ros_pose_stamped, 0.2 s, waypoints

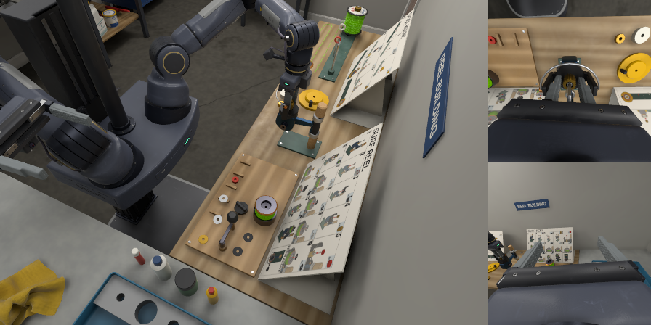R 215 -309 413, 99 13 -7, 13 -99 -2, 110. L 463 246 162, 0 0 -100, 12 99 0, 33. Base. Camera 624 -494 802, -24 57 -79, 91 41 2
right_pose: {position: {x: 0.2152, y: -0.3088, z: 0.4133}, orientation: {x: -0.730, y: -0.040, z: -0.680, w: 0.051}}
right_gripper: {position: 0.1100}
left_pose: {position: {x: 0.4633, y: 0.2462, z: 0.1617}, orientation: {x: 0.061, y: 0.998, z: -0.001, w: 0.001}}
left_gripper: {position: 0.0327}
base: {forward: 0.0000, left: 0.0000, turn_left: 0.000}

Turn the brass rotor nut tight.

right_pose: {position: {x: 0.2153, y: -0.3089, z: 0.4133}, orientation: {x: -0.730, y: -0.039, z: -0.680, w: 0.051}}
left_pose: {position: {x: 0.4624, y: 0.2464, z: 0.1611}, orientation: {x: -0.135, y: 0.991, z: -0.001, w: 0.001}}
base: {forward: 0.0001, left: -0.0001, turn_left: 0.000}
